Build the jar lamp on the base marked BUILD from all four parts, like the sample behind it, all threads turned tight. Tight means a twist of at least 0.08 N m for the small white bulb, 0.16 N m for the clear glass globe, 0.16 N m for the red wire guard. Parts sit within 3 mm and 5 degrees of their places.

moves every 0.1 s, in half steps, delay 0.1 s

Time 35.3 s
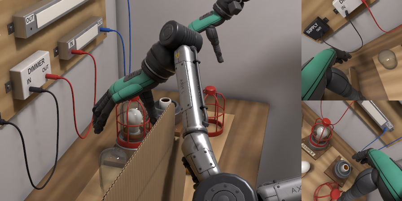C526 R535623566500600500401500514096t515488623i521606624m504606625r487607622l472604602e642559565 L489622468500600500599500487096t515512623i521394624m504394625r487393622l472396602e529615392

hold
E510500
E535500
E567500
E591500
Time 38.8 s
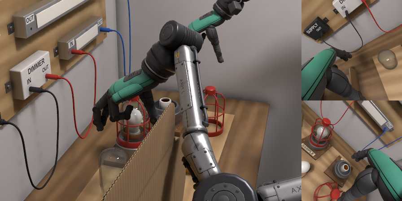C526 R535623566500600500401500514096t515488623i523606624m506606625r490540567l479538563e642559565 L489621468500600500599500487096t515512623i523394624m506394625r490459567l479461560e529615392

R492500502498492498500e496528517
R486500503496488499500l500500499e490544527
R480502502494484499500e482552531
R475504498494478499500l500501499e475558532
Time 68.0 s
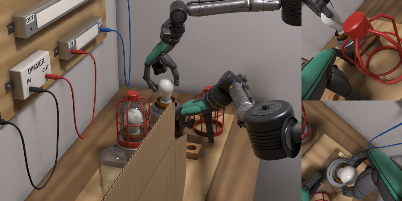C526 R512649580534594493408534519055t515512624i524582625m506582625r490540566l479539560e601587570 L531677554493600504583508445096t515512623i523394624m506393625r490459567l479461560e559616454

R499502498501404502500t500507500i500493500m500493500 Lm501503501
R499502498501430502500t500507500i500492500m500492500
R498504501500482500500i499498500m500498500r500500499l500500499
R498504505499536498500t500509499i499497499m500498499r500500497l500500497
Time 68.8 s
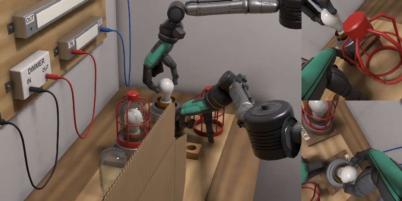C526 R512649580534594501406534500042t514519624i524576625m506576625r490540563l479539557e600587569 L531677554493600504583508445096t515512623i523394624m507394625r490459567l479461560e559616454

R501504508500616500500r500500497l500500498e499476498
R503504507499616498500i499496499r500501497l500500498e494480492
R502504506499616498500e485486485
R502504506499614498500r500501498l500501498
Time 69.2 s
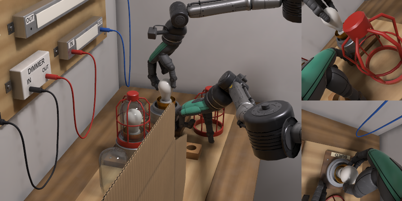C526 R512649580522594475438534571041t515519624i524575626m506575625r490540559l479540554e601583569 L531677554493600504583508445096t515512623i523394624m507393625r490459567l479461560e559616454

R504504505500614500500 Lm500504502
R505504502500616500500e467500475
R504504500499616498500t502509499r500501499l500501499
R504504498499614498500
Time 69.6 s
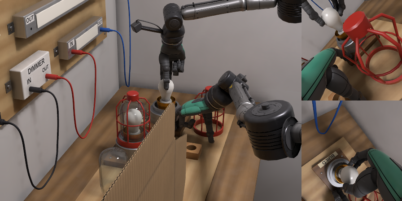C526 R513649580495594467514534593041t515519624i524575625m506575625r490541557l478541552e596582565 L531677554493600504583508445096t515512623i523394624m506393625r490459567l479461560e559616454

R504504498499614498500
R501504497499612498500t501507499i500497500r499501499e463516459
R501504497499596498500t500503500i500499500m500499500r500501500
R499504498500572500500t499500500i500501500m500501500r500499500
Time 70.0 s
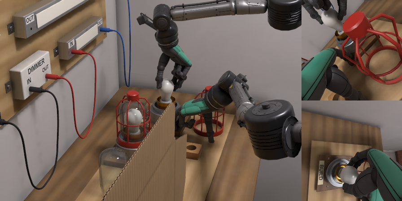C526 R513650580471594482580534550041t515518624i524575625m506575625r490542556l478542551e588585558 L531677554493600504583508445096t515512623i523394624m506393625r490459567l479461560e559616454

R498504501500540500500t500499500i500501500m500501500
R498504501498514501500t501498500i500502500m500502500
Rt501498500i500503500m500503500
Rt501495500i500505500m500505500r500500501l500500501
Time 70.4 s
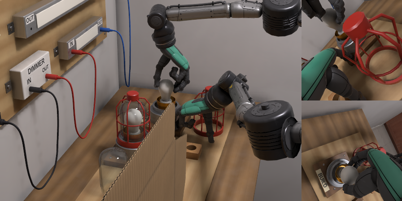C526 R513650580467594493592534520045t514517625i524576625m506576625r490541556l478542551e585587555 L531677554493600504583508445096t515512623i523394624m506393625r490459567l479461560e559616454

Rm500505500r500500503l500500503
Rr500499503l501498505 Lm501504502
R497502503499496498500r500499506l500499503
R498502505500474500500l501498504
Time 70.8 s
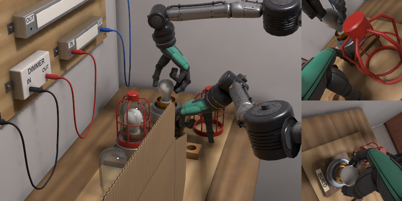C526 R513650580466594492592534520054t515512625i524581625m506581625r490541558l478542553e585587555 L531677554493600504583508445096t515512623i523394624m506393625r490459567l479461560e559616454

R496502506500446500500r500500504
R496500506500418500500l501499503
R494502507500396500500r500500502e533476531
R492500508501388502500e534474533
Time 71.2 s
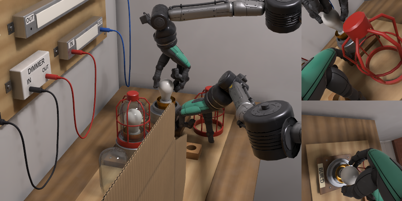C526 R513650580472594481578534552055t515512625i524581625m506582625r490540564l479539558e588586558 L531676554493600504583508445096t515512623i523394624m506394625r490459567l479461560e559616454

R492500506500386500500e535484531
R493502503500386500500e532490530
R490502502500386500500
R491502499501386502500
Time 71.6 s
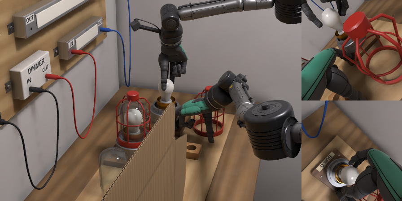C526 R513650580496594466512534593055t515512625i524581625m506582625r490540566l479539559e596582565 L531676554493600504583508445096t515512623i523394624m506394626r490459567l479461560e559616454

R493502499501386502500
R493500499500386500500e520508515
R492502497500386500500 Lm500504501
R492502497500386500500
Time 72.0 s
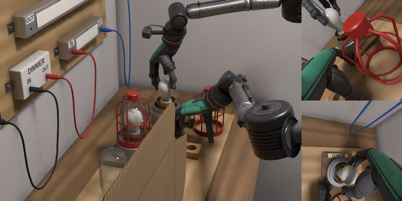C526 R512650580524594475437534569055t515512625i524581625m506582625r490540566l479539559e601583569 L531676554493600504583508445096t515512623i523394624m506394626r490459567l479461560e559616454

R497502497500386500500
R498502496501384502500e489520496
R498502496501388502500t500502500i500498500m500498500
R498500496500406500500t500508500i500492500m500492500
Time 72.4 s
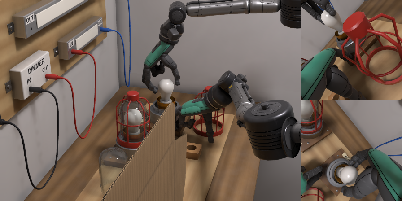C526 R512650580534594502406534497055t515512625i524581625m506582625r490540566l479539559e600588569 L531677554493600504583508445096t515512623i523394624m506394625r490459567l479461560e559616454

R499502498500434500500t500504500i500496500m500495500
R498504501500488500500t500505500i500498500r500500499l500500499e497498497 Lm501504502
R498504505500542500500t500509499i499496500m500497499r500500497l500500497
R497502508500580500500l501500497
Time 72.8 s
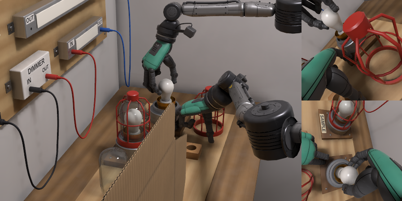C526 R512650579529594517418534454045t515516625i524576625m506576625r490540566l479539559e597590567 L531677554493600504583508445096t515512623i523394624m506394625r490459567l479461560e559616454

R497504508497604499500t501509498i499495499m500496499r500500497e523478514
R499504509498614501500i500495499m500496499r500500497l501501498
R499504509500616500500l500500498
R501504508499614498500t502509499r500500497l500500498
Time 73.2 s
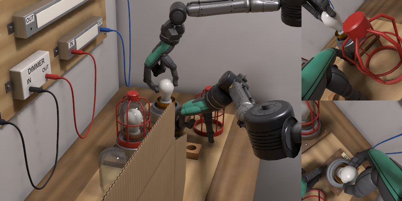C526 R512650580534594496407534512042t514518624i523575625m506575625r491540562l479539556e601586570 L531677554493600504583508445096t515512623i523394624m506393625r490459567l479461560e559616454

R501504506499614498500r500500497l500500498e491482489
R502502506499616498500
R504502505499616498500r499501498l500501498
R503504503499616498500e472494475
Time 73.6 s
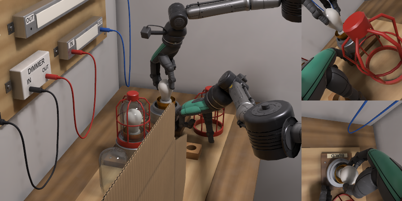C526 R512650580516594470457534584041t514518624i524574625m506575625r491540558l479540553e600583569 L531677554493600504583508445096t515512623i523394624m506393625r490459567l479461560e559616454

R503504501499614498500
R503502501499614498500m500497500r500501499l500501499
R504504498499616498500
R503504497499616498500e464514463
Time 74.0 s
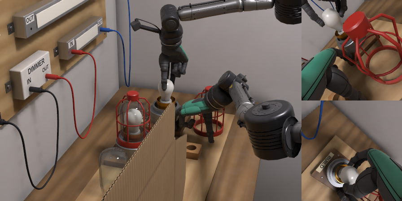C526 R513650580487594468535534587041t514518624i524574625m506575625r490541557l479541552e594583563 L531677554493600504583508445096t515512623i523394624m507393625r490459567l479461560e559616454

R501504497499612498500t502508499i499497499r500501500
R501504497497594499500t501503500i500499500m500499500
R499504498497568499500t500499500i500501500m500501500r500499500 Lm500505502
R498504501497538499500t500499500i500501500r500499500
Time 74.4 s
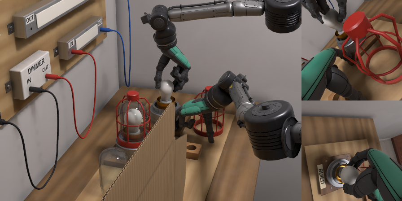C526 R513650580468594488587534535042t514518624i524575625m506575625r490542557l478541551e587586556 L531677554493600504583508445096t515512623i523394624m507393625r490459567l479461560e559616454

R498504501500514500500t500498500i500502500m500502500
Rt500498500i500503500m500503500
Rt501495500i500506500m500505500r500500501l500499501
Rr500499502l500499504 Lm500505501
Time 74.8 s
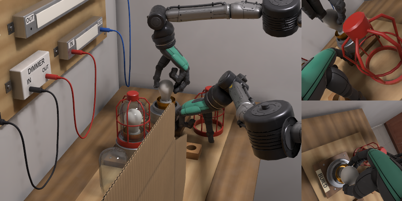C526 R513650580467594493592534520047t513516624i524577625m506577625r490541557l478541551e585588554 L531676554493600504583508445096t515512623i523394624m506393625r490459567l479461560e559616454

Rt501497500r500499506l500499503
R497502503498496501500m500501500r500500504l501499506
R497500503498474501500r500500503
R498500505500446500500r500500502l501499504e512484519
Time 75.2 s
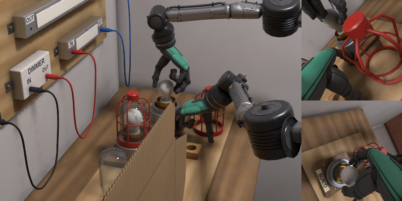C526 R513650580467594492592534521055t514512624i524582625m506581625r490540561l478540555e585588555 L531677554493600504583508445096t515512623i523394624m506394625r490459567l479461560e559616454

R496500506500418500500r500500502l500500502
R494502507500396500500r500500502 Lm501505502
R492500508500388500500r500500502e533480531
R493500505500386500500e535480531
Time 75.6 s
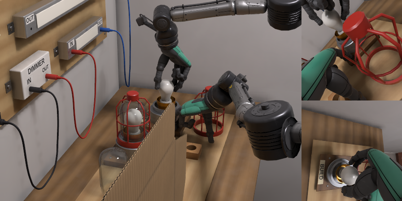C526 R513650580476594475565534567055t515511624i524582625m506581625r490540564l479539559e590585560 L531677554493600504583508444096t515512623i523394624m506393625r490459567l479461560e559616454

R492500501501386502500r500500502e533488531
R492504501500386500500e529498527
R489500500500386500500e532504523 Lm500505502
R491500499501386502500e525506522
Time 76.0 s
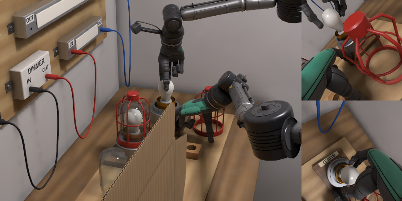C526 R512650580504594466491534594055t515511624i524582625m506581625r490540566l479539560e597582566 L531677554493600504583508445096t515512623i523394624m506393625r490459567l479461560e559616454

R493502499501386502500e521508517
R494502496500386500500
R494500496500386500500
R496502495500386500500 Lm501505502
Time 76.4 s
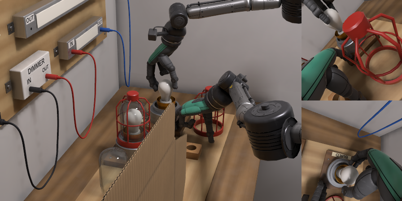C526 R512650580528594481423534554055t515511624i524582625m506581625r490540566l479539560e601584570 L531677554493600504583508445096t515512623i523394624m506393625r490459567l479461560e559616454

R498502496501386502500e489520496
R498502496501388502500t500503500i500498500m500498500
R498502496500406500500t500508500i500492500m500492500
R499504498500434500500t500504500i500496500m500495500
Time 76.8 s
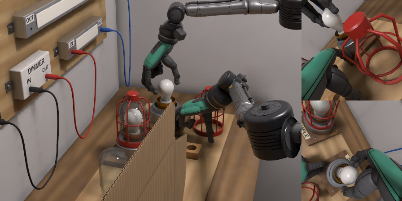C526 R512650580534594505407534487055t515511624i524582625m506581625r490540566l479539560e599589569 L531676554493600504583508445096t515512623i523394624m506394625r490459567l479461560e559616454

R498502501498488501500t501505500i500498500m500498500r500501499l500500499 Lm500505502
R498502505500540500500t501508499i499498500m500498499r500500497l500500497e513486510
R498502510499580498500i499497500l501500497
R497504508499604498500t501509499i500496500m500497500r500500497
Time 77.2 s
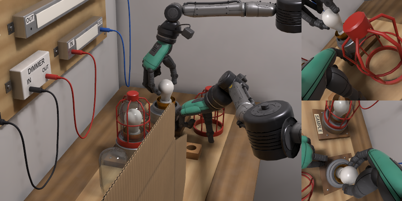C526 R512650580531594513412534466044t515517624i524576625m506576625r490540565l479539558e598590568 L531676554493600504583508445096t515512623i523394624m506394625r490459567l479461560e559616454

R499504507500614500500i500495499m500496499r500500497l501501498
R499504507500616500500r500500497l500500498e511474504
R501504506500614500500r500500497l500500498
R501504506499614498500m500497500r500500497l500500498
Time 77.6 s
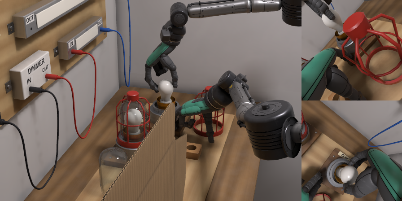C526 R512650580531594485415534541041t514518624i524575625m506574625r491540561l479540555e602585570 L531676554493600504583508445096t515512623i523394624m506393625r490459567l479461560e559616454

R502504506499616498500t502509499l500501498e480488485
R504504505499616498500r500501497l500501498
R503504503499614498500e470494476
R503504501501614497500 Lm501506501
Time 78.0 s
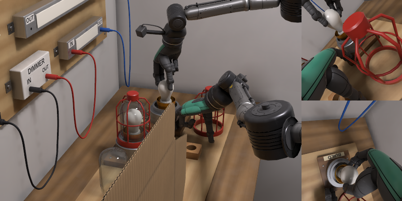C526 R512650580508594467476534591041t514518624i524575625m506574625r491540558l479540553e599582568 L531676554493600504583508445096t515512623i523394624m506393626r490459567l479461560e559616454

R504504500501616497500r499501499l500501499
R504504498499616498500
R501504497499616498500e461516460
R501504497499612498500t502507499i500498500m500498499r500501499
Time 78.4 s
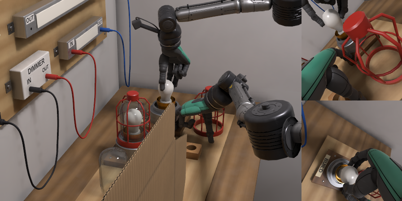C526 R513650580480594472553534577041t514518624i524575625m506574625r490541557l478542551e592584562 L531677554493600504583508445096t515512623i523394624m507393625r490459567l479461560e559616454

R501504497499592498500t501503500i500499500m500499500r500501500
R499504498497568499500t500499500i500501500m500500501r500499500 Lm500506502
R500504500497540499500t500498500m500501500r500499500
Rt501498500i500502500m500502500
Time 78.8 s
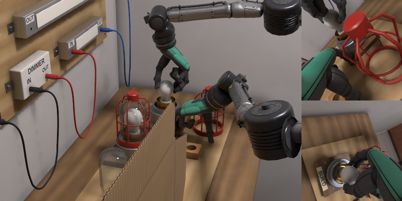C526 R513651580467594491590534526043t513518624i524575625m506575625r490542556l478542551e585588555 L531677554493600504583508445096t515512623i523394624m507393625r490459567l479461560e559616454

Rt501498500i500502500m500502499
Rt501495500i500505500m500505500r500500501l500499501
Rt501496500m500505500r500498503l500498504
Rr500499505l500499503 Lm500506503
